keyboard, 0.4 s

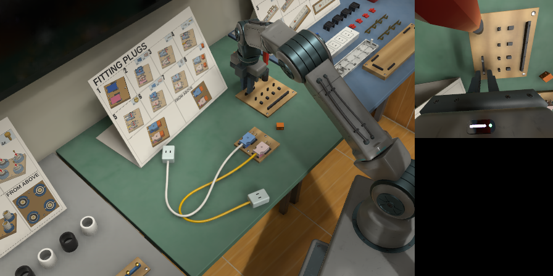R 101 1133 1181, 0 100 0, 71 0 -70, 14. Base. Camera 1932, -2 76 65, 100 2 0

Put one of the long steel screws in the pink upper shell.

> f3
